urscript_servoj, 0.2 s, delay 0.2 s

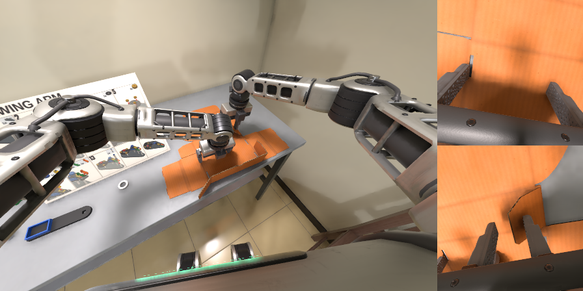R joints 77 24 -91 66 86 -73 25, 549 -125 52, 3 12 -99, 29 -95 -11, 37. L joints 78 2 -107 82 64 -75 103, 443 -39 17, 26 7 -96, 25 -97 0, 109. Torso joints 427. Base. Head -8 52. Camera 112 -10 493, 62 -9 -78, -14 -99 0
servoj([1.3373, 0.4220, -1.5912, 1.1436, 1.4953, -1.2747, 0.4305]) # right
rq_move(170) # right
servoj([1.3551, 0.0360, -1.8622, 1.4309, 1.1098, -1.3017, 1.7942]) # left
rq_move(3) # left
set_torso([0.427])
set_base([0.000, 0.000, 0.0000])
set_head([-0.1387, 0.9014])

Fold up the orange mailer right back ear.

servoj([1.2735, 0.4475, -1.6034, 1.1785, 1.4824, -1.1165, 0.4393]) # right
servoj([1.3272, 0.0444, -1.8795, 1.4152, 1.1002, -1.2688, 1.7857]) # left
rq_move(0) # left
set_base([0.000, 0.000, -0.0006])
